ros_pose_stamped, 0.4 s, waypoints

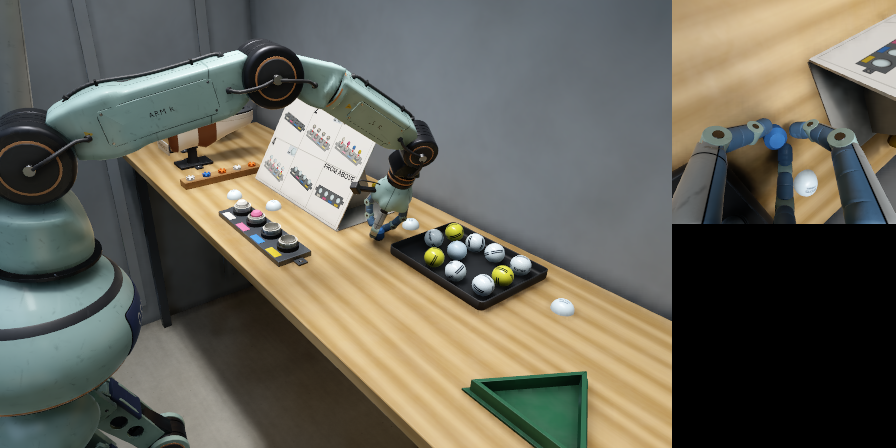R 614 144 31, -14 38 -92, 65 73 20, 24, tips 0 -24 146, 14 8 144, -17 12 146. Base. Camera 147 -823 585, 31 83 -46, 94 -35 0
pose: {position: {x: 0.6137, y: 0.1444, z: 0.0311}, orientation: {x: -0.333, y: -0.920, z: -0.158, w: 0.132}}
gripper: {position: 0.0241}
thumb: {thumb_x: 0.0000, thumb_y: -0.0239, thumb_z: 0.1460}
index: {index_x: 0.0138, index_y: 0.0077, index_z: 0.1442}
middle: {middle_x: -0.0169, middle_y: 0.0115, middle_z: 0.1457}
base: {forward: 0.0000, left: 0.0000, turn_left: 0.000}

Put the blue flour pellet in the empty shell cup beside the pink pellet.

pose: {position: {x: 0.5987, y: 0.1498, z: 0.0737}, orientation: {x: -0.360, y: -0.908, z: -0.184, w: 0.113}}
gripper: {position: 0.0077}
thumb: {thumb_x: 0.0000, thumb_y: -0.0183, thumb_z: 0.1443}
index: {index_x: 0.0121, index_y: 0.0069, index_z: 0.1436}
middle: {middle_x: -0.0137, middle_y: 0.0059, middle_z: 0.1436}
base: {forward: 0.0000, left: 0.0001, turn_left: 0.000}
